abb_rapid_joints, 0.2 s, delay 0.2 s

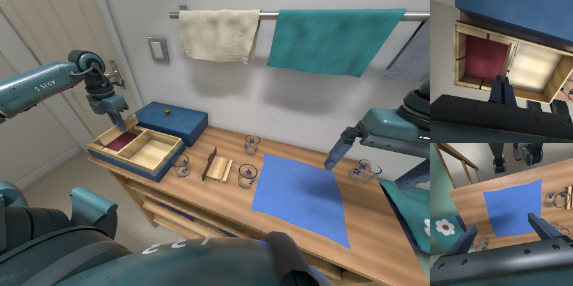R joints 115 49 -93 116 -68 97 -112, 376 -179 202, 0 0 -100, 0 100 0, 110. L joints 111 88 -101 97 -88 100 -170, 375 511 125, -1 0 -100, 1 -100 0, 4. Torso joints 318. Base. Head 22 42. Camera 107 31 433, 69 28 -67, 38 -93 0
T_ROB_R: MoveAbsJ [115.2,48.5,-92.9,116.0,-67.9,96.9,-111.5], vmax, fine, tool0;
T_ROB_R: g_MoveTo 110.0;
T_ROB_L: MoveAbsJ [110.6,87.7,-100.6,96.5,-87.8,100.2,-170.3], vmax, fine, tool0;
T_ROB_L: g_MoveTo 3.6;
Set_torso [318.0];
Set_base [0.0,0.0,0.0];
Set_head [22.1,42.0];

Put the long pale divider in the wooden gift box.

T_ROB_L: MoveAbsJ [110.1,87.7,-100.4,94.0,-88.5,99.9,-173.0], vmax, fine, tool0;
T_ROB_L: g_MoveTo 0.3;
Set_base [-0.2,0.2,0.0];
